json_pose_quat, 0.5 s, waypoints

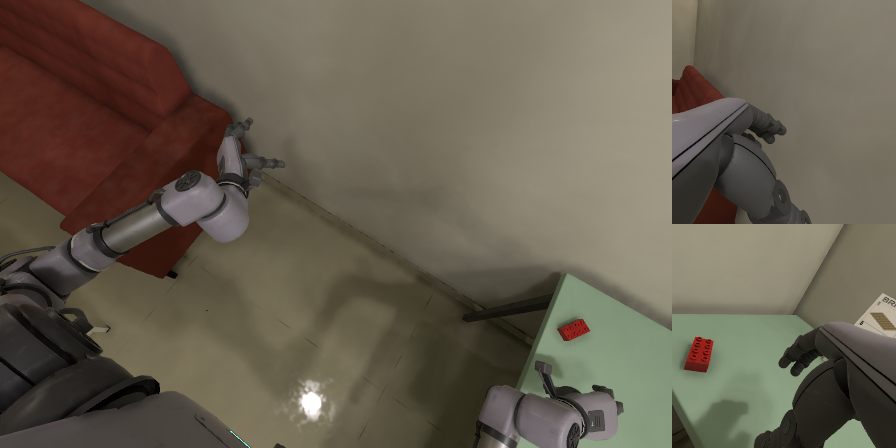R 412 -436 91, 28 -16 -95, 45 -85 28, 74, tips 15 2 124, 25 91 125, 5 91 125, -11 40 66, -27 38 59. L 462 401 247, 83 -5 -56, -23 -94 -25, 96, tips 15 12 123, 26 -106 124, 5 -106 125, -16 -106 122, -40 -102 103. Base. Camera 206 31 832, 30 20 -93, 56 -83 0
{"right": {"position": [0.412, -0.436, 0.091], "rotation": [0.114, 0.955, 0.248, 0.117], "gripper": 0.074, "thumb": [0.015, 0.002, 0.124], "index": [0.025, 0.091, 0.125], "middle": [0.005, 0.091, 0.125], "ring": [-0.011, 0.040, 0.066], "little": [-0.027, 0.038, 0.059]}, "left": {"position": [0.462, 0.401, 0.247], "rotation": [0.057, -0.868, 0.164, -0.465], "gripper": 0.096, "thumb": [0.015, 0.012, 0.123], "index": [0.026, -0.106, 0.124], "middle": [0.005, -0.106, 0.125], "ring": [-0.016, -0.106, 0.122], "little": [-0.040, -0.102, 0.103]}, "base": [0.000, 0.000, 0.000]}

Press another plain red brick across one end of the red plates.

{"right": {"position": [0.559, -0.461, 0.068], "rotation": [0.000, 0.886, 0.464, 0.002], "index": [0.024, 0.091, 0.125], "little": [-0.027, 0.038, 0.058]}, "left": {"index": [0.026, -0.105, 0.124]}}
